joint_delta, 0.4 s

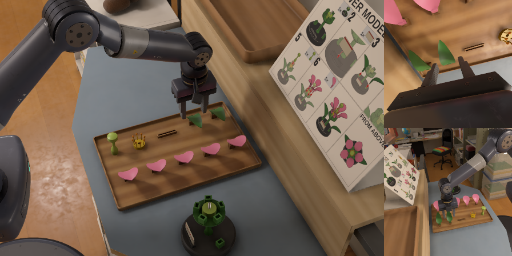R joints -20 62 55 3 63 95, 618 215 73, -1 5 -100, -97 -22 0, 51. Torso joints 523. Base. Camera 459 -800 1098, 10 68 -73, 99 -15 0

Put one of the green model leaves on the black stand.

R500516500500483499500 B500500500
